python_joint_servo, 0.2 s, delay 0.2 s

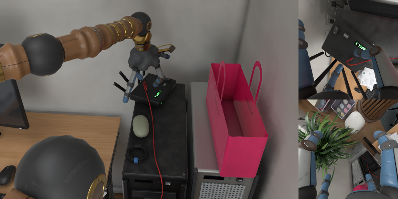R joints 22 102 -83 92 102 -96 -19, 678 10 1367, 0 0 -100, 0 100 0, 195, tips 0 -110 179, 109 0 179, 0 109 179, -109 0 179. L joints 31 91 109 35 -107 -67 84, 688 920 1156, 9 21 -97, 85 -53 -4, 55, tips 0 37 179, 146 0 157, 0 -38 178, -146 0 157. Torso joints 525. Camera 774 -173 1889, -6 79 -61, 100 8 1
right.servo_j([0.388, 1.777, -1.448, 1.608, 1.780, -1.682, -0.326])
right.gripper.move(0.195)
right.move_thumb(0.000, -0.110, 0.179)
right.move_index(0.109, 0.000, 0.179)
right.move_middle(0.000, 0.109, 0.179)
right.move_ring(-0.109, 0.000, 0.179)
left.servo_j([0.545, 1.589, 1.908, 0.607, -1.869, -1.164, 1.462])
left.gripper.move(0.055)
left.move_thumb(0.000, 0.037, 0.179)
left.move_index(0.146, 0.000, 0.157)
left.move_middle(0.000, -0.038, 0.178)
left.move_ring(-0.146, 0.000, 0.157)
torso.move(0.525)

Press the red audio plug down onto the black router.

right.servo_j([0.389, 1.778, -1.448, 1.609, 1.780, -1.682, -0.325])
left.servo_j([0.424, 1.709, 1.908, 0.856, -1.883, -1.182, 1.347])
left.move_thumb(0.000, 0.038, 0.179)
left.move_index(0.147, 0.000, 0.157)
left.move_ring(-0.146, 0.000, 0.158)
